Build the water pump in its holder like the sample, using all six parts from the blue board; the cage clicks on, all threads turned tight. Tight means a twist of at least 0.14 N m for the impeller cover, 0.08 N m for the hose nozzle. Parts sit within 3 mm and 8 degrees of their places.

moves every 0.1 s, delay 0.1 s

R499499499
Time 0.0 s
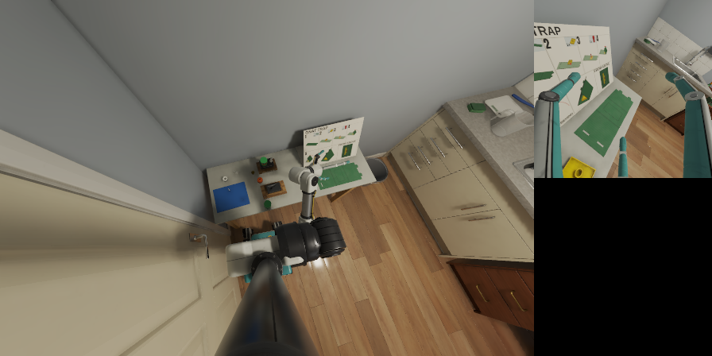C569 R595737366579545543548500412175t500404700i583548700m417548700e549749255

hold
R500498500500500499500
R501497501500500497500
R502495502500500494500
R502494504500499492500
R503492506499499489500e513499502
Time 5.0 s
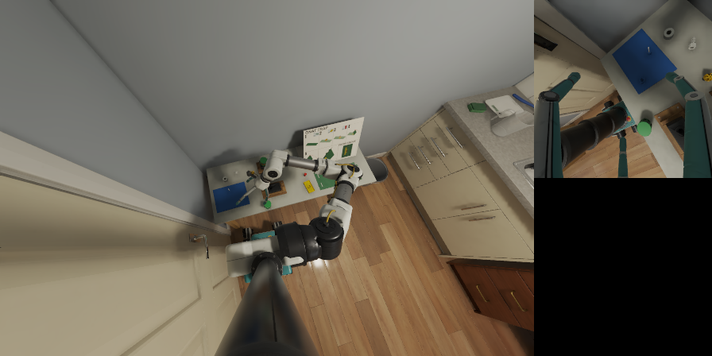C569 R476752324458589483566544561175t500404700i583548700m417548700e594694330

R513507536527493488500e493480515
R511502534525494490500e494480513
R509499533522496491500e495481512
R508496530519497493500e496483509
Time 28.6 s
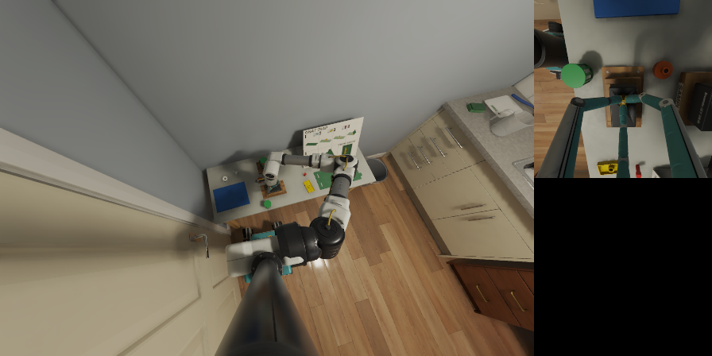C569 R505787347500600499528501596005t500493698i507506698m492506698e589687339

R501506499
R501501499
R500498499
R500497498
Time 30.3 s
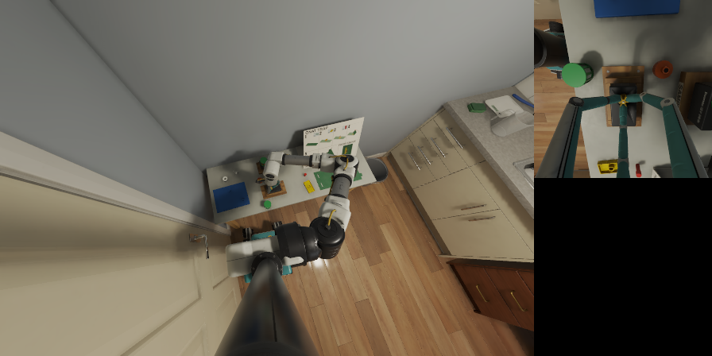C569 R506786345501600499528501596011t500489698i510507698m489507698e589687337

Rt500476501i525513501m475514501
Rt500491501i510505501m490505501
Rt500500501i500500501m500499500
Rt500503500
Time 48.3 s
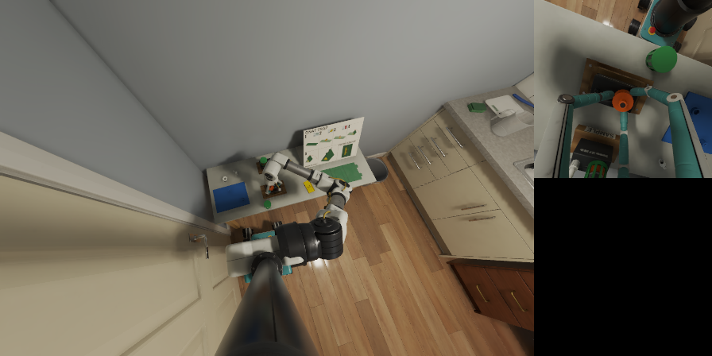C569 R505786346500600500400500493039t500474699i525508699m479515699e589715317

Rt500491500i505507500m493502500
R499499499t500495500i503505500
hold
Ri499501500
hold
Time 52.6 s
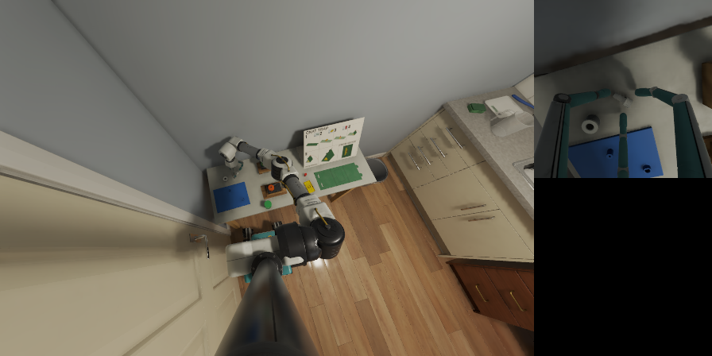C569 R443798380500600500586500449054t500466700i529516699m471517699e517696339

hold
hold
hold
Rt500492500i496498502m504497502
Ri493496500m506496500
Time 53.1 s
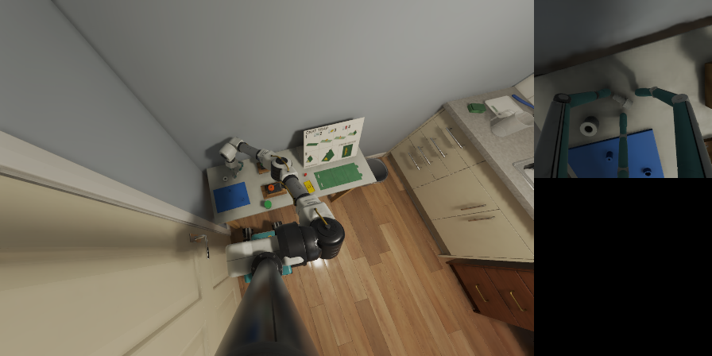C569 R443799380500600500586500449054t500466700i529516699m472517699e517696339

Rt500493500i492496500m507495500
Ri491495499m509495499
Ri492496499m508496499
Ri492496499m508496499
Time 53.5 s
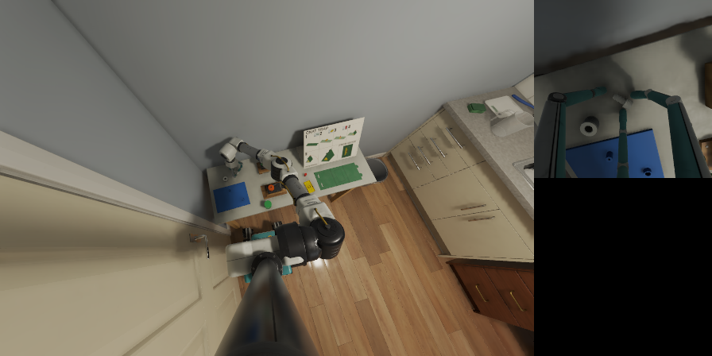C569 R443799380500600500586500449044t500458700i518511699m481511699e517696339

Ri492496499m508495499
Ri492496499m507495499
Ri492496498m508496498
Rm508498498
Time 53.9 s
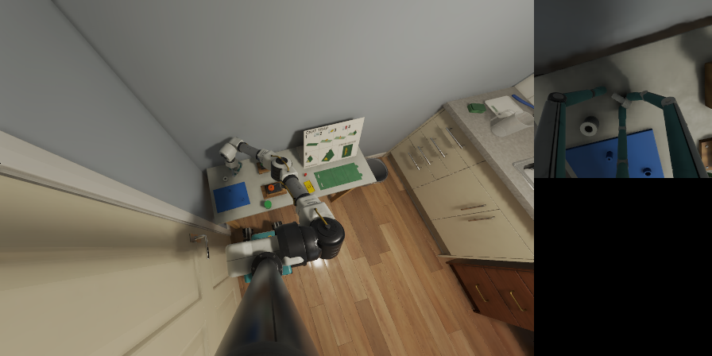C569 R443799380500600500586500449036t500457700i513506699m486506699e517696339

hold
Ri493499498
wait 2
R499497499
R500495499501501501500
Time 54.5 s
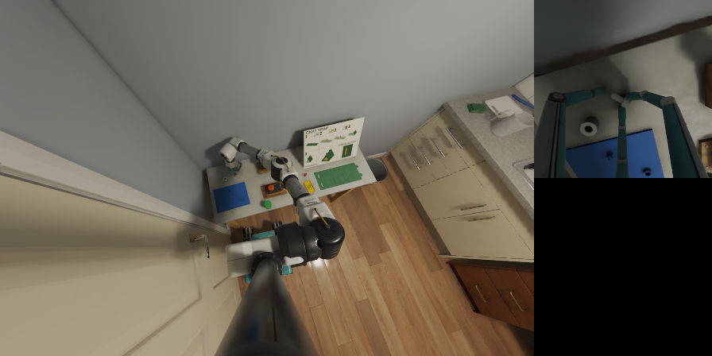C569 R443799380500600500586500449035t500457700i513505699m486506699e517696339

R502492498504501506500
R506491496508501513500
R510491492511500518500
R513492489512500521500
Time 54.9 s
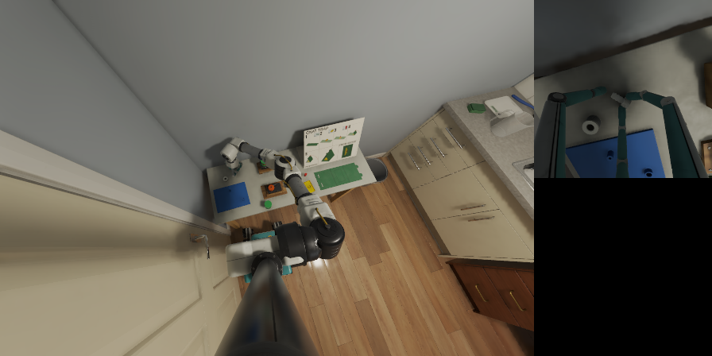C569 R444798380495600504586507449035t500457700i513505699m486506699e525697341

R515493487512500522500
R515496487512500522500
R515498487512500522500
R514501487512499522500
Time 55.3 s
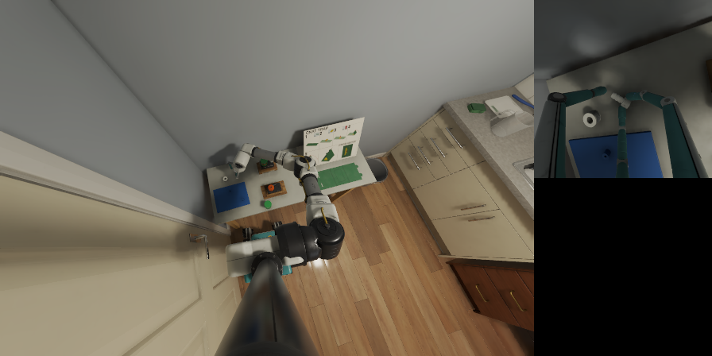C569 R446796378472594518581533451035t500457700i513505699m486506699e548701342

R512504489513499522500
R510506490513500521500
R507506492513500521500
R505506494512500521500
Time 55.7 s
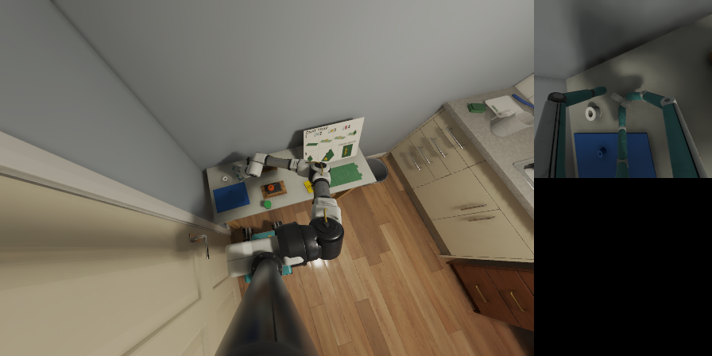C569 R448796376451582530570558458035t500457700i513505699m486506699e566707336

R503506496509499515500
R503506497505500509500
R502504497
R505503496
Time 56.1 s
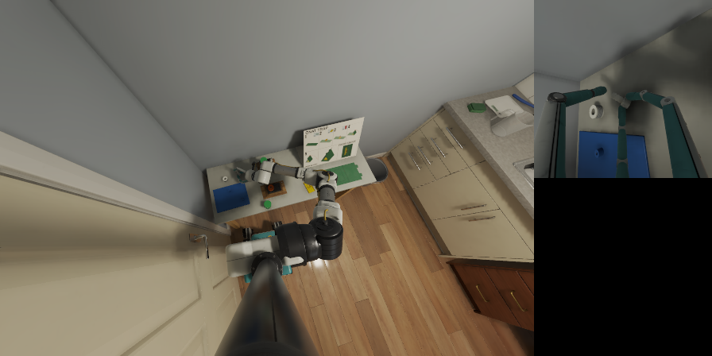C569 R449797376437568538558574465035t500457700i513505699m486506699e574713328

R507503494
R509503493
R507503494
hold
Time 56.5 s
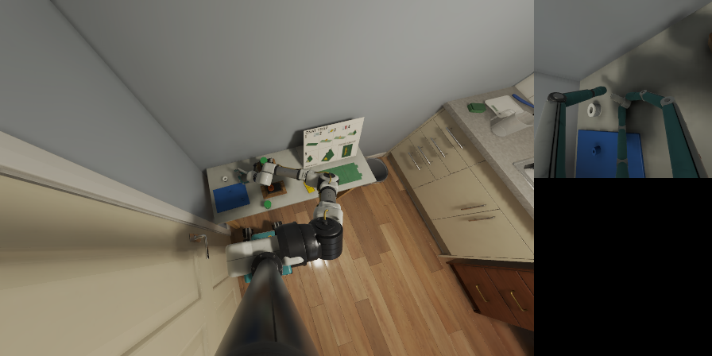C569 R451798375436567538557575465035t500457700i513505699m486505699e576714326

hold
hold
R500500499
hold
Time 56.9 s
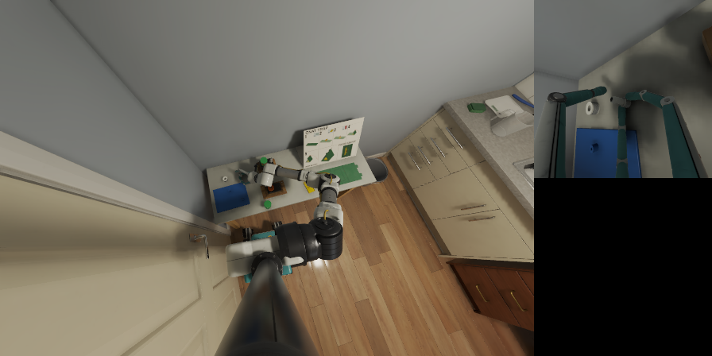C569 R452799374436567538557575465035t500457700i513505699m486505699e578714325

hold
hold
hold
R500500499
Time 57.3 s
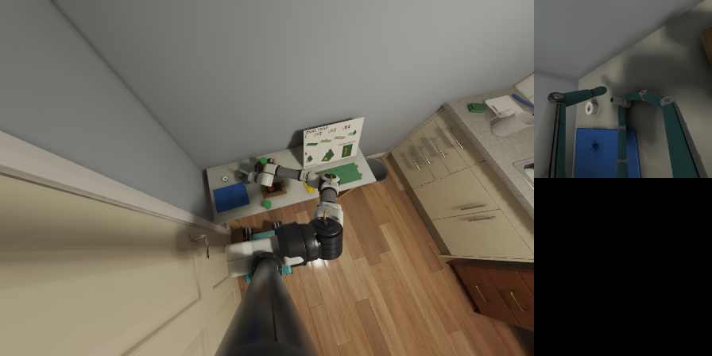C569 R452799374436567538557574465035t500457700i513505699m486505699e578714325

hold
hold
Rt500506500i500503501m501502501
R499498499t500512500
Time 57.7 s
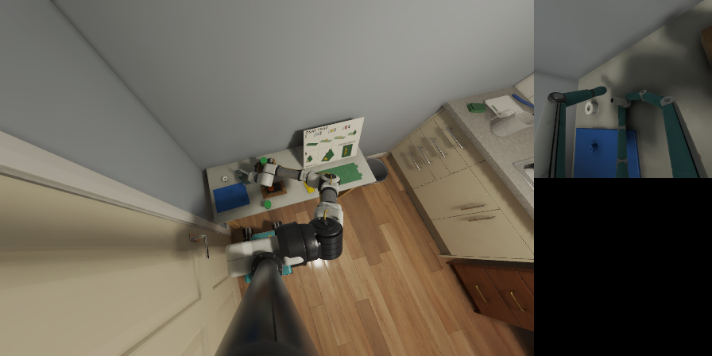C569 R452799374436567538557574465035t500457700i513505699m486505699e578714325

R499496499t500512500m501502500
R499495499500499498500t500501499i497501499m504501499
R498492500500496491500t500506499i509507499m491507499
R498490500500491483500t500506500i511508499m489508499
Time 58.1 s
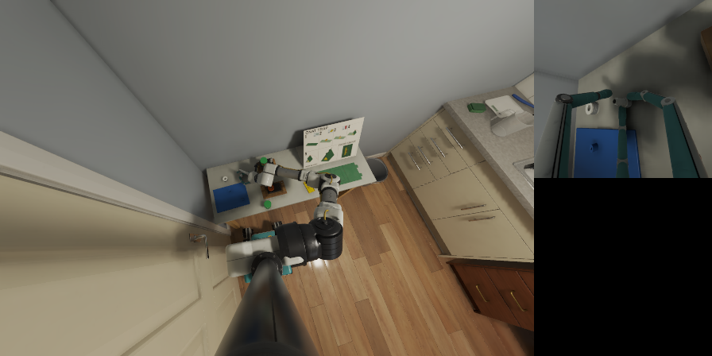C569 R452799374436567538557574465029t500469700i514507700m486507700e578714325

R497490500501483475500m491506500
R497492500503476470500i502501500m498501500
R497494500506467467500m502499500
R497496500508459466500i498498501
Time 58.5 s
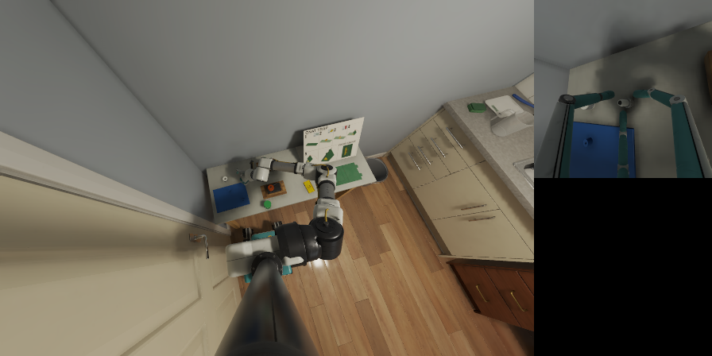C569 R452797374448580531577559476042t500475700i524515699m476514699e571705335

R497497501508452466500
R497499501507447467500
R496500501504444469500
R496501501500445471500
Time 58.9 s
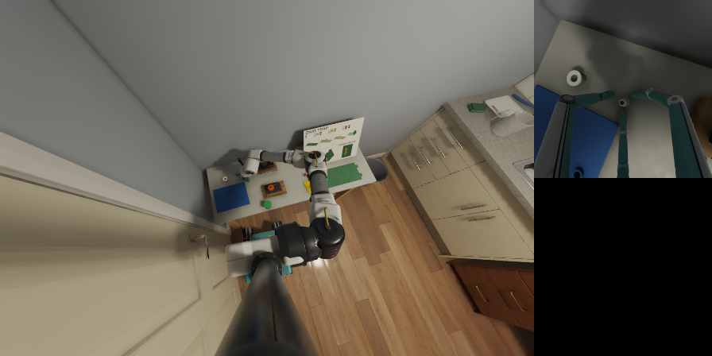C569 R453798373469593518594527523039t500475700i522513700m478513699e555692346

R495502502495453474500
R494503502492464477500
R495501500493478484500
hold
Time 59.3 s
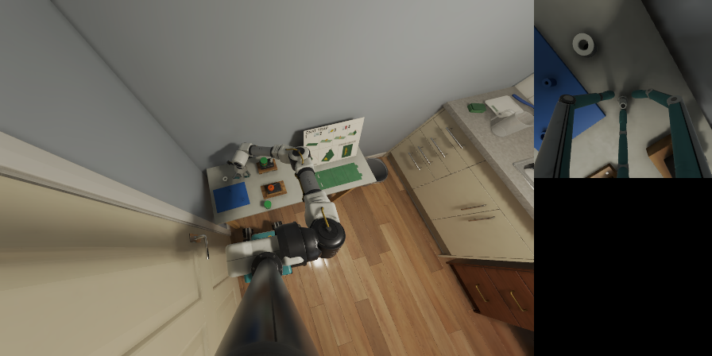C569 R454799373492600504573503569039t500475700i522513700m478513699e536688347

R499499498
hold
hold
hold
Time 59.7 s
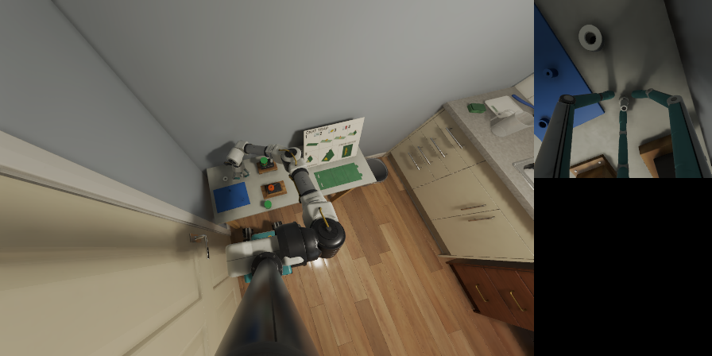C569 R454800373500600500566500575039t500475700i522513700m478513699e531688346

R499499500t500503500i497498500m502499500
R499498501500499499500t500508500i492495500m507496500
Rt500512500i489494500m510494500
Rt500511500i490494499m510494500
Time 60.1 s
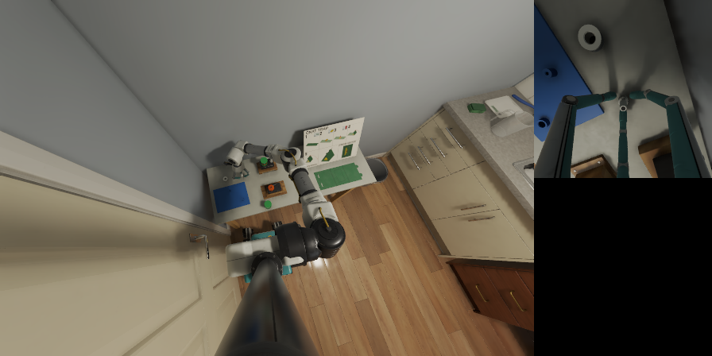C569 R454800373500600500565500576027t500481700i517509700m482511699e530688346

Rt500505500i495497499m504498500
hold
Rt500508497i489494496m509494496
Rt500514494i481489492m518489492
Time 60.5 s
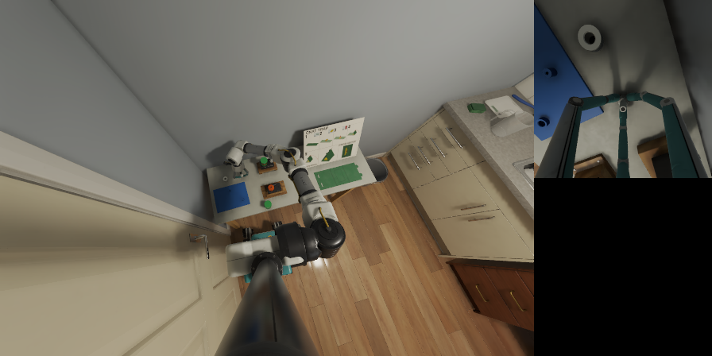C569 R454799373501600500565500576016t500487700i512507700m487508700e529688346

Rt500518492i477487489m523487489
Rt500516493i477486489m522488490
Rt500515494
Rt500515495
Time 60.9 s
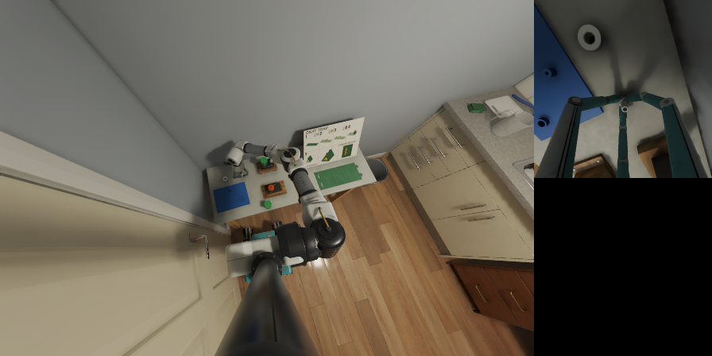C569 R454799373501600500565500576012t500489698i511507699m488507698e529688346

hold
R500498499
R501490499
R504480498501500501500m522490491
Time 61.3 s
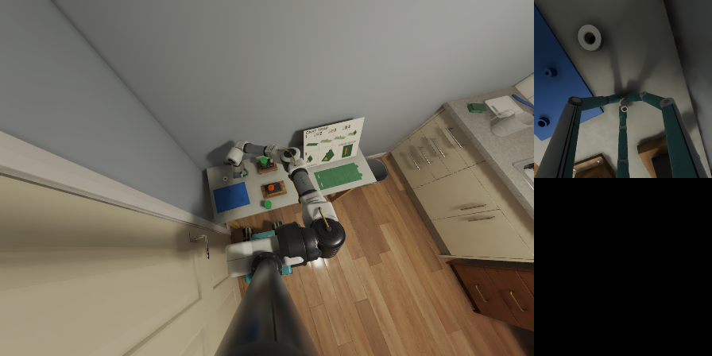C569 R454799373501600500565500576012t500489698i511507699m488507698e529688346

R515469494506496504500
R530463488511491507500
R545461481516483509500
R556463476518477508500
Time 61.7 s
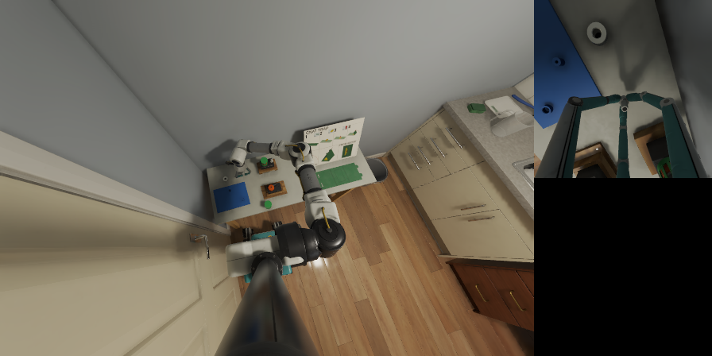C569 R460790372496600508561497579013t500489698i511507699m489507698e539682349

R562468472519472506500
R564472470520469502500
R565476469519468498500
R565479470517468494500
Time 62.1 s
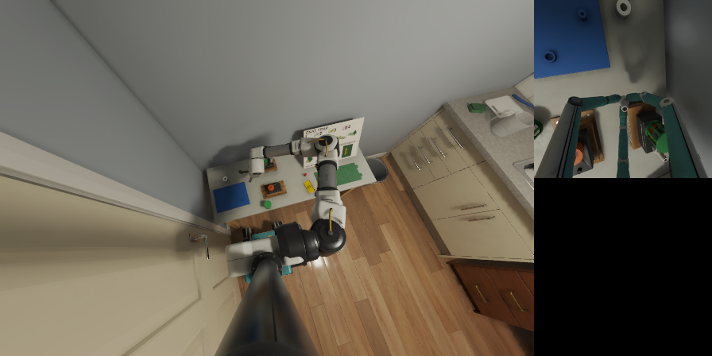C569 R478780366484595527535480592013t500489698i511507699m489507698e565670351

R565483472510468489500
R565486474502468484500e542460488
R564491477495468481500e535461488
R562497479490468480500e535476484
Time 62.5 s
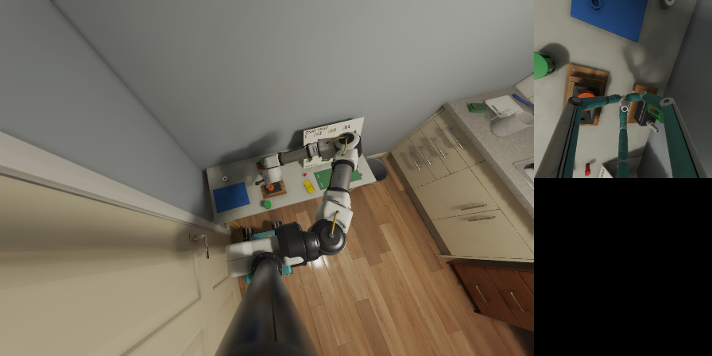C569 R499775358484594531498468595012t500489698i511507699m489507698e582660347

R553505482486469482500e537495482
R543512486484471485500e527507485
R529516491482477489500
R515516496483483492500
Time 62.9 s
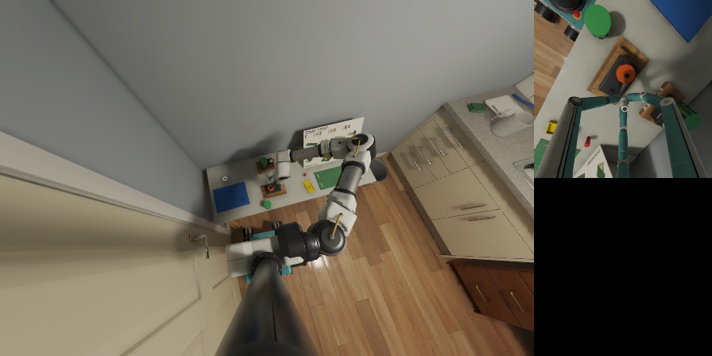C569 R516777352495599514462485591012t500489698i511507699m489507698e592655343

R506510499488490495500
hold
hold
R499500498
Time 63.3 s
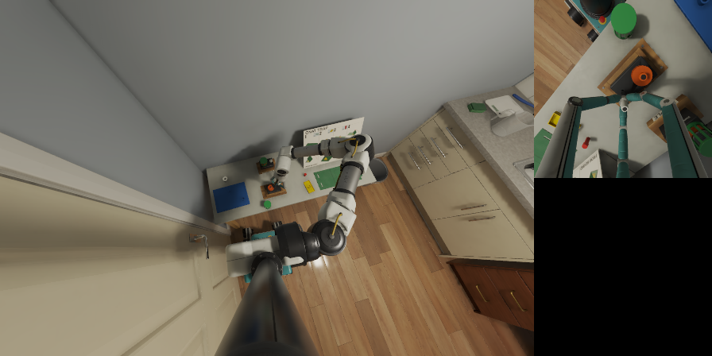C569 R520781350500600501451500587012t500489698i511507699m489507698e592657342

hold
Rt500514495i476486489m522490491
hold
hold
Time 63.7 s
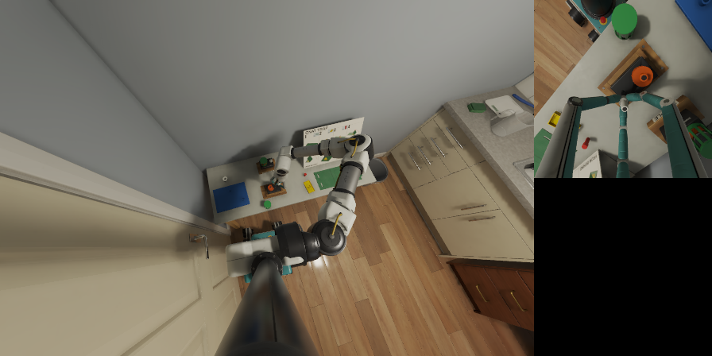C569 R520781350500600500451500587013t500489698i511507699m489507698e592657343

R499498499
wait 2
R498501496500500501500
R498504493499500503500
R498506492
R499507494499500503500
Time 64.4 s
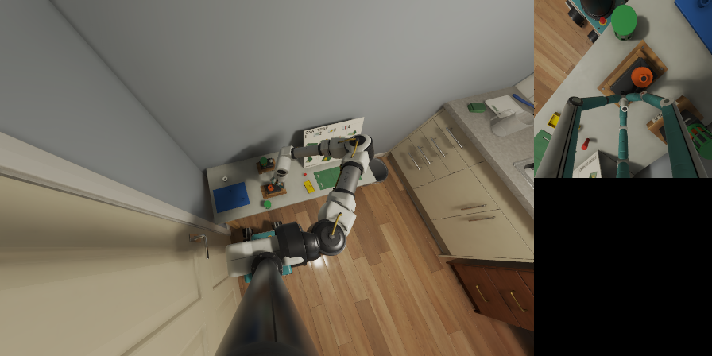C569 R519782350499600500451500587013t500489698i511507699m489507698e592658342

R499507496
R499508498
R500507498
R500505498500502500500
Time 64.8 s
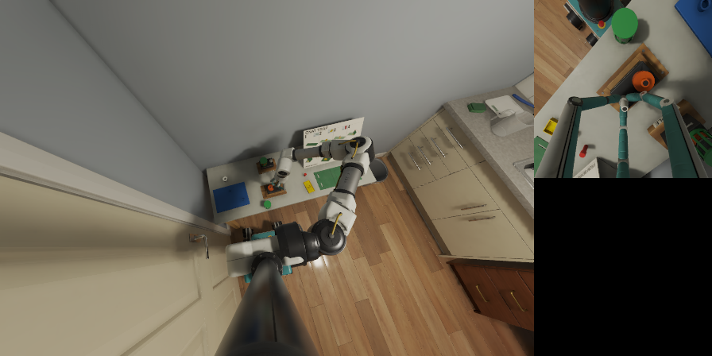C569 R519784348496600499451499587013t500489698i511507699m489507698e593659342

R499503498500512500500
R499501498500526500500
R498500498500544499500i475487488m522490491
R498500497500558499500e504508497
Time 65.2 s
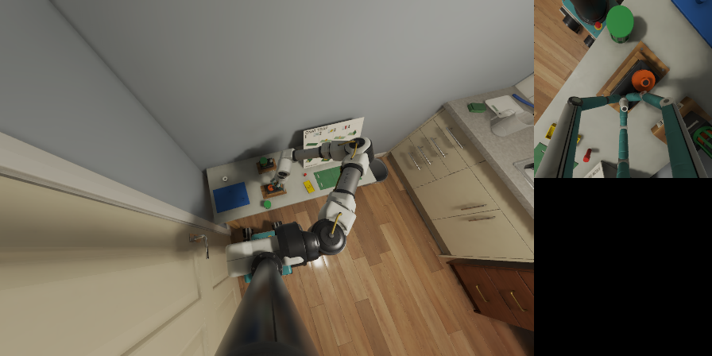C569 R519786348496600499461499592013t500489698i512506699m489508698e593661342

R497500498500568499500i474490488m521487491
R497500498500572500500t501513496i473492489m519484491
R497500498500574500500t501513496i472494489m518482491
R497500498500574500500e505513495
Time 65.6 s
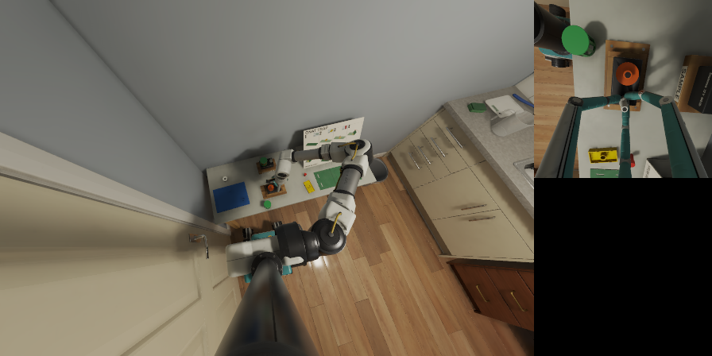C569 R519786348497600501527499596012t500490698i512503699m492511698e594664341

R497500499500574500500t501512496i472495489m517481491
R497499499500574500500
R497500499500574500500t501512496i471496489m517481491
R498500499500574500500e502513496
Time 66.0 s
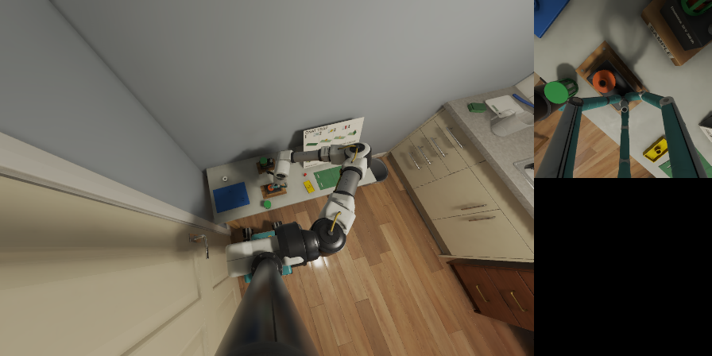C569 R518786348499600503589500546012t500490698i512504699m490510698e595668340

R498500499500574499500
R498500499500574499500
R498500499500574500500
R498500499500574500500e504513494
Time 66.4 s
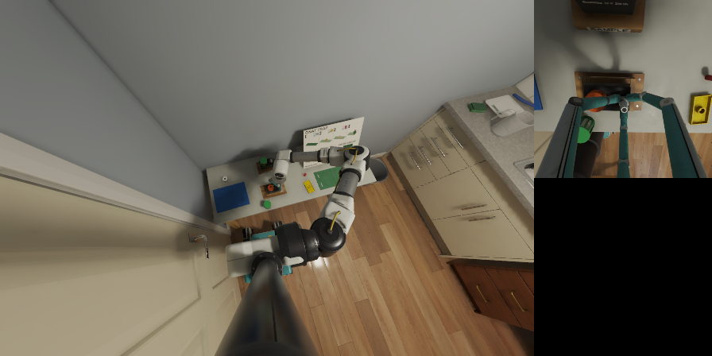C569 R518785349502600502594499467012t500490698i511506699m488509699e595672338

R498500499500574500500
R498500499500575500500
R498500499500575500500
R499500499500574500500e507510492
